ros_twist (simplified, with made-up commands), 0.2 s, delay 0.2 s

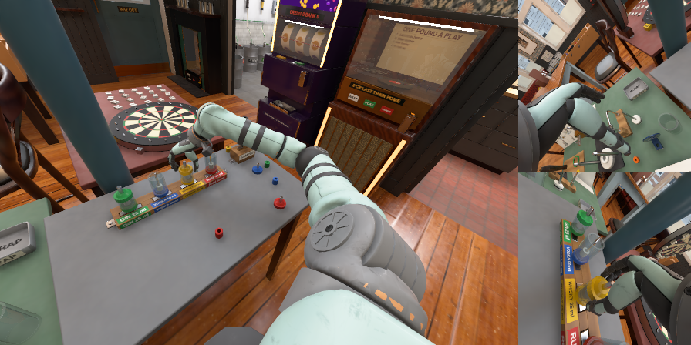R 551 -318 92, -1 -1 -100, 82 57 -1, 48, tips 13 9 105, 18 69 106, 3 70 106. L 516 205 284, 0 0 -100, -100 0 0, 81, tips 13 10 103, 18 -89 104, 3 -90 105. Base. Head -52 37. Camera 118 -70 515, 40 -63 -67, -78 -61 11

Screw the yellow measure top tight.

right_twist: {linear: {x: -0.005, y: 0.001, z: 0.001}, angular: {x: 0.00, y: 0.00, z: 1.89}}
right_gripper: {position: 0.048}
right_thumb: {thumb_x: 0.000, thumb_y: 0.000, thumb_z: 0.000}
right_index: {index_x: 0.000, index_y: 0.000, index_z: 0.000}
right_middle: {middle_x: 0.000, middle_y: 0.000, middle_z: 0.000}
left_twist: {linear: {x: 0.000, y: 0.000, z: 0.000}, angular: {x: 0.00, y: 0.00, z: 0.00}}
left_gripper: {position: 0.081}
left_thumb: {thumb_x: 0.000, thumb_y: 0.000, thumb_z: 0.000}
left_index: {index_x: 0.000, index_y: 0.000, index_z: 0.000}
left_middle: {middle_x: 0.000, middle_y: 0.000, middle_z: 0.000}
cmd_vel: {linear: {x: 0.000, y: 0.000}, angular: {z: 0.00}}
head: {pan: 0.00, tilt: 0.00}
